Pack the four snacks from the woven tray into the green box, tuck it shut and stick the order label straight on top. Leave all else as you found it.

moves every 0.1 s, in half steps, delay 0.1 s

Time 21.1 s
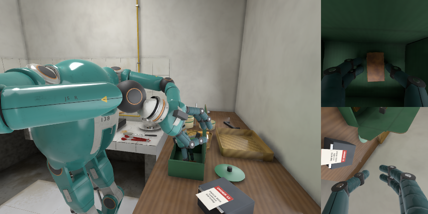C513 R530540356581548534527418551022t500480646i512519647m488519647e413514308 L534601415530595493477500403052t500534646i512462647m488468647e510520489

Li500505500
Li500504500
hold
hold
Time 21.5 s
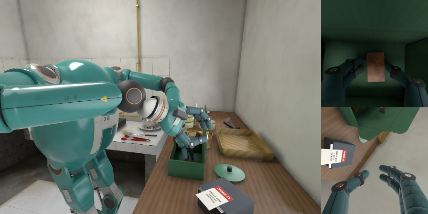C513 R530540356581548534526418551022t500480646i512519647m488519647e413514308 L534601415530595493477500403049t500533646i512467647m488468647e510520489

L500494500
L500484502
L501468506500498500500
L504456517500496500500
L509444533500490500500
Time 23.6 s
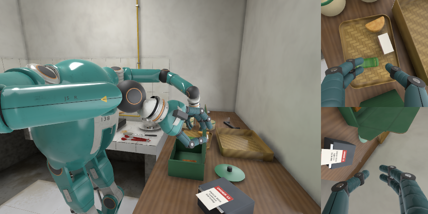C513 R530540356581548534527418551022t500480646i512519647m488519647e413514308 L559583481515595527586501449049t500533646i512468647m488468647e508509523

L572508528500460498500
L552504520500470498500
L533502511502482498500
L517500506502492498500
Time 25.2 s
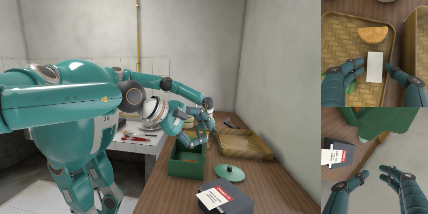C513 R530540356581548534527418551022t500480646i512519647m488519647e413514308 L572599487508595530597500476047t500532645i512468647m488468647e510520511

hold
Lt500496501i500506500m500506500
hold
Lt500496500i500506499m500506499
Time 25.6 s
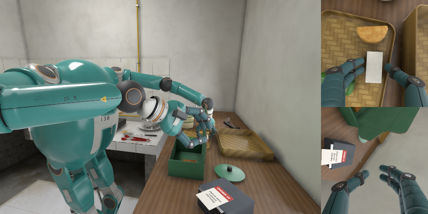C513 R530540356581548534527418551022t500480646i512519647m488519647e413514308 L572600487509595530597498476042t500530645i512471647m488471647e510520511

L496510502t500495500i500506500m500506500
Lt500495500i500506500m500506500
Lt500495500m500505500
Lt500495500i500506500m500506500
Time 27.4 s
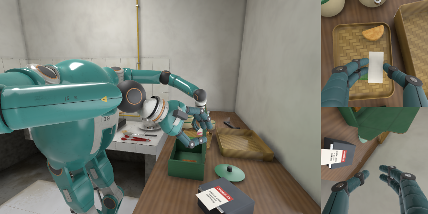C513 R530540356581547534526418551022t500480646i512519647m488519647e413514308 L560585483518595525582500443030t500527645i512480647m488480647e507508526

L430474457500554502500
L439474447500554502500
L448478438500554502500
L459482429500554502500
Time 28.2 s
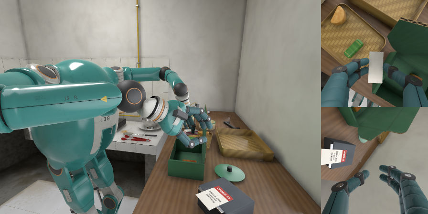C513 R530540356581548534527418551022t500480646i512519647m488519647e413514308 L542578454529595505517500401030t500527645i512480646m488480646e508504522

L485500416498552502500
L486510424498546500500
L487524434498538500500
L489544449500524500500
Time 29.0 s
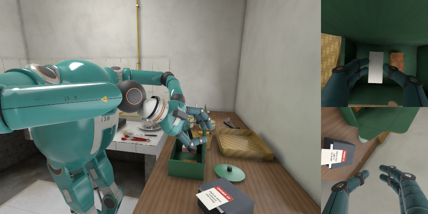C513 R530540356581548534527418551022t500480646i512519647m488519647e413514308 L537593431528596493476500403029t500527645i512480646m488480646e511514506

L498542496
L498528500
L500518500t500498500i500501500m500501500
Lt500499500
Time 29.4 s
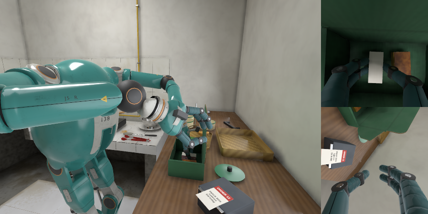C513 R530540356581548534526418551022t500480646i512519647m488519647e413514308 L537600430528596493476500403030t500527645i512480646m488480646e511518504

Lt500501500i500499500m500499500
Lt500502500i500498500m500498500
Lt500504500i500496500m500496500
Lt500505500i500495500m500495500
Li500492500m500492500
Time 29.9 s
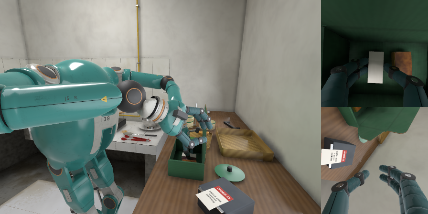C513 R530540356581548534527418551022t500480646i512519647m488519647e413514308 L536600430528596493476500403037t500530645i512477646m488477647e511518504

Lt500501500
Lt500499500
hold
hold
hold
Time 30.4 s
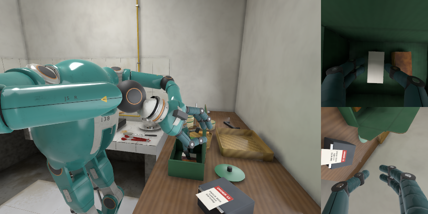C513 R530540356581548534527418551022t500480646i512519647m488519647e413514308 L536600430528596493476500403044t500531645i512470646m488470647e511518504

L500494500
L500484500
L502468502
L503452506500502500500
L507436513500504500500
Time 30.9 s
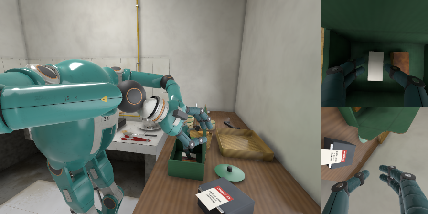C513 R530540356581548534527418551022t500480646i512519647m488519647e413514308 L537595431528596493476500403044t500531645i512470646m488470647e511514506

L508426521500504500500t500501500i500499500m500499500e499448528
L510432537500508500500
L512446554500510500500
L516474574500512500500
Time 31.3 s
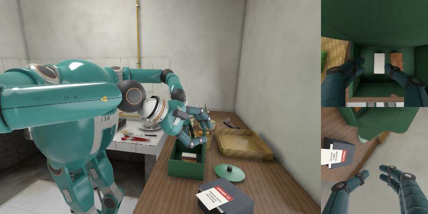C513 R530540356581547534526418551022t500480646i512519647m488519647e413514308 L539581437529595491472500404045t500532645i512470646m488470647e510505515

L519492588500516500500
L520508599500518500500
L522514601500518500500
L522518601500516500500
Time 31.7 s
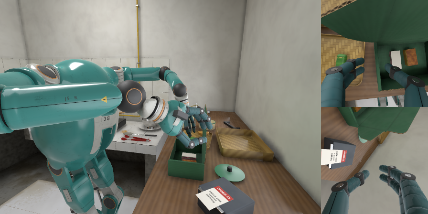C513 R530540356581548534526418551022t500480646i512519647m488519647e413514308 L543579456528595488460500408045t500532645i512469646m488469647e504503534

L522516599498516498500
L523514591498516498500e464488559
L520510577500514500500
L514506554500508500500
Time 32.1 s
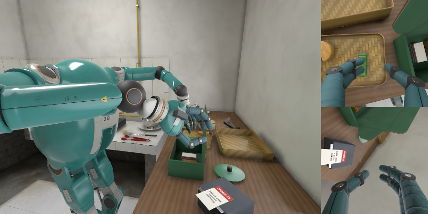C513 R530540356581548534526418551022t500480646i512519647m488519647e413514308 L547583476527595484450500414045t500532645i512469646m488469647e496501547

L509506533500504500500
hold
L502500504
hold
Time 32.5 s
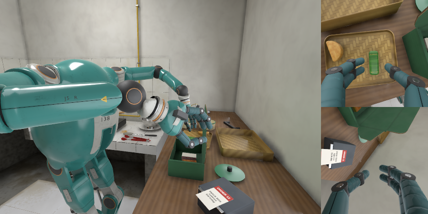C513 R530540356581548534527418551022t500480646i512519647m488519647e413514308 L549584482526595484447500415045t500532645i512469646m488469647e494501550

hold
L500512500t500501500i500499500m500499500
L500526500500496500500
L498544500500492500500
L498556500500490500500i500499500m500499500
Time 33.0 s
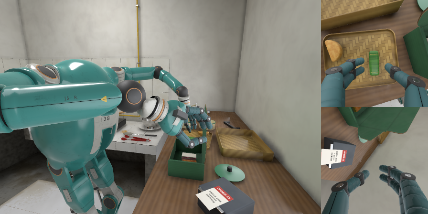C513 R530540356581548534527418551022t500480646i512519647m488519647e413514308 L549586482526595484448500415046t500532645i512469646m488469647e495502549

L498560500500492500500
L500554500500494498500
L500538500
L500522500
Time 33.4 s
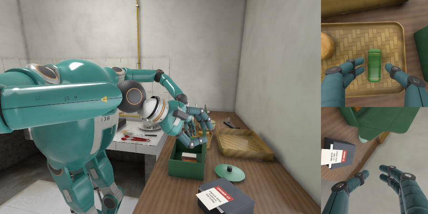C513 R530540356581548534527418551022t500480646i512519647m488519647e413514308 L549599482528595486454500411047t500533645i512468646m488468647e497509547

L500510500
hold
hold
Lt500496500i500504500m500504500
Li500505500m500505500
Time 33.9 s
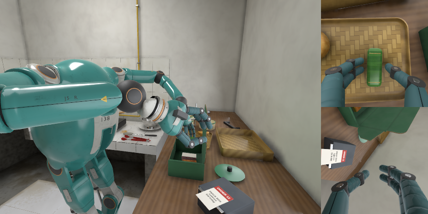C513 R530540356581548534527418551022t500480646i512519647m488519647e413514308 L549601482528595486454500411046t500532645i512469646m488469647e497510547

Lt500496500m500505500
Lt500496500i500505500m500505500
Lt500496500i500505500m500505500
Lt500496500i500505500m500505500
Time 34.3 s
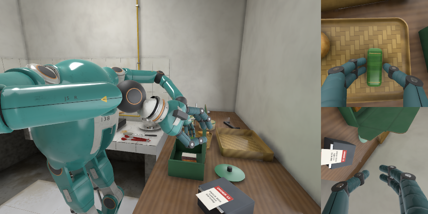C513 R530540356581548534527418551022t500480646i512519647m488519647e413514308 L549601482528595486454500411035t500527645i512475646m488475647e497510547

Lt500496500i500505500m500505500
Lt500501500i500501500m500505500
Lt500498499i500502499m500502499
Lt500496499
Lt500495499i500503499m500501499
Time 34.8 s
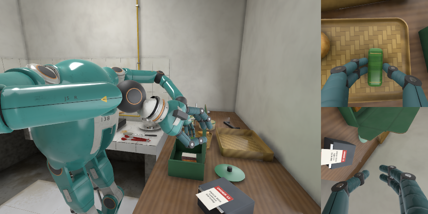C513 R530540356581548534527418551022t500480646i512519647m488519647e413514308 L549601482528595486454500411031t500526645i512478646m488478647e497510547

Li500502500
Lm500503500
hold
Li500503499
hold
L500492500
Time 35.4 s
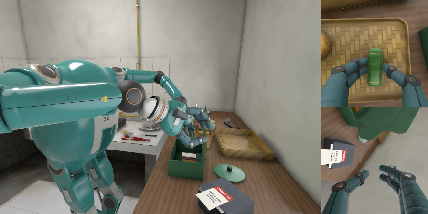C513 R530540356581548534527418551022t500480646i512519647m488519647e413514308 L549601482528595486454500411029t500524645i512478646m488478647e497510547

L500482500
L498466496500498500500
L495456489502496502500
L491446475502494502500
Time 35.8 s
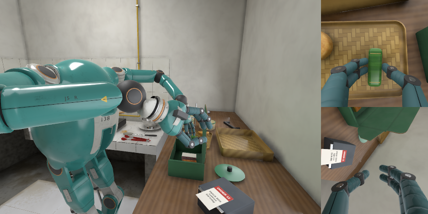C513 R530540356581548534527418551022t500480646i512519647m488519647e413514308 L548596482528595486454500411029t500524645i512478646m488479647e497507547

L486444456500492500500e512472483
L479448433500490500500
L474456417500488500500
L474460407500488500500
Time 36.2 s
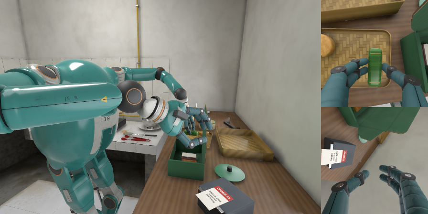C513 R530540356581548534527418551022t500480646i512519647m488519647e413514308 L546586473528595488459500409029t500524645i512478646m488479647e499503543

L476466405500486502500
L478476401502486502500
L484484400502486500500e532502407
L488496402500488500500e526504406
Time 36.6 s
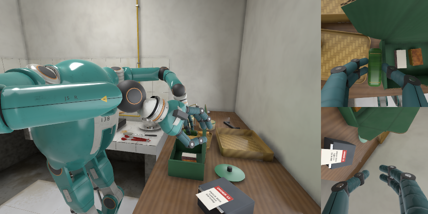C513 R530540356581548534527418551022t500480646i512519647m488519647e413514308 L540579453529595491469500405028t500524645i512478646m488479647e506504529

L490504404498490500500
L487520412500494500500
L489522416
L486528424
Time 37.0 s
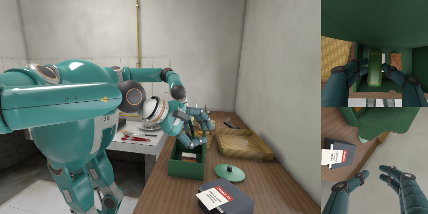C513 R530540356581548534527418551022t500480646i512519647m488519647e413514308 L537580430529595493476500403028t500524645i512478646m488479647e511507504

L483534430
L486538444
L490540461
L496538479
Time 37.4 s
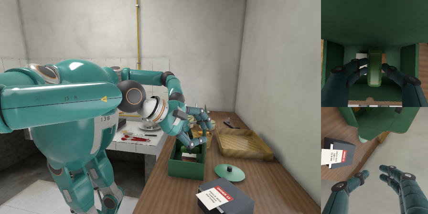C513 R530540356581548534527418551022t500480646i512519647m488519647e413514308 L534588417529595493476500403028t500524645i512478646m488479647e511513492

L497536492
L498526498
L500516500i500501500m500502499
L500506500500498500500t500499500m500501500
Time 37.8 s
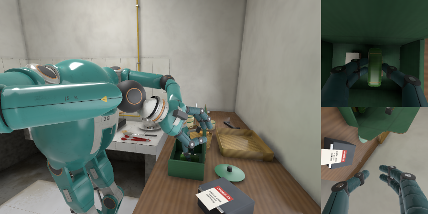C513 R530540356581548534527418551022t500480646i512519647m488519647e413514308 L534594415529595493476500403028t500524645i512478646m488479647e510517490

Lt500501500i500499500m500499500
Lt500502500i500498500m500497500
Lt500504500i500496500m500496500
Lt500505500i500495500m500495500
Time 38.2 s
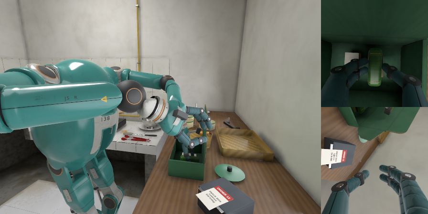C513 R530540356581548534527418551022t500480646i512519647m488519647e413514308 L534595415529595493477500403032t500526645i512477646m488477647e510517490

Lt500503500i500495500m500494500
Lt500502500
hold
Lm500499500
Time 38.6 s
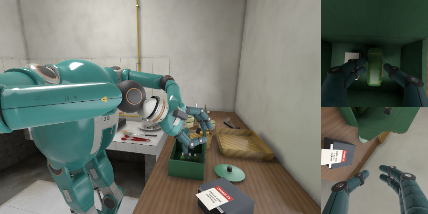C513 R530540356581548534527418551022t500480646i512519647m488519647e413514308 L534595415529595493477500403041t500530645i512472646m488471647e510517490

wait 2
L500494500
L502484502
L503470508
L504460519t500501500i500499500
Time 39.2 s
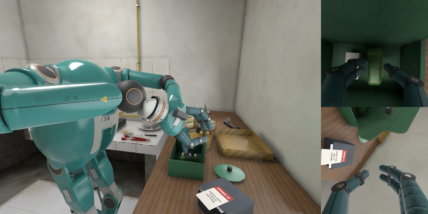C513 R530540356581548534527418551022t500480646i512519647m488519647e413514308 L534593415529595493477500403042t500530645i512471646m488471647e511515491

L510452537
L514452558t500503500i500497500m500498499
L518458576500498500500
L521466591t500503500i500497500m500497500
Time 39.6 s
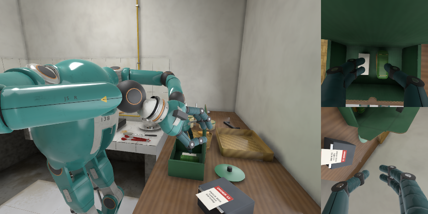C513 R530540356581547534526418551022t500480646i512519647m488519647e413514308 L536583425530595493477500403044t500532645i512470646m488470646e511508503

L522480599500498500500e490472592
L524492601500496500500t500502500i500498500m500498500
L530500600500496500500
L538506598500496502500t500502500i500498500m500498500
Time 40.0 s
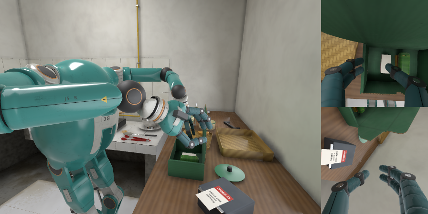C513 R530540356581548534527418551022t500480646i512519647m488519647e413514308 L541579446530595494479500402049t500534645i512468646m488468646e508504523

L548508600500496500500
L554510596500494500500i500498500m500498500
L558508595
L558508595500496500500
